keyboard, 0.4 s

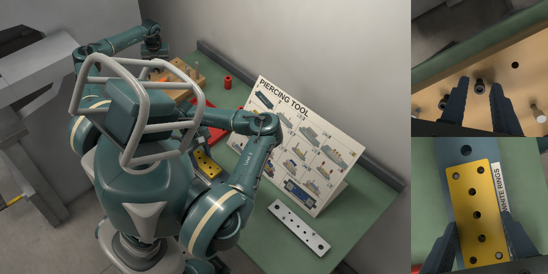R -38 1102 726, 26 92 -28, -73 0 -68, 52. L -228 1085 1181, 0 100 1, 100 0 4, 27. Base. Camera 1160, -2 80 60, 100 2 0

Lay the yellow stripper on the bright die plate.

R> f2 s1 z16 L> x27
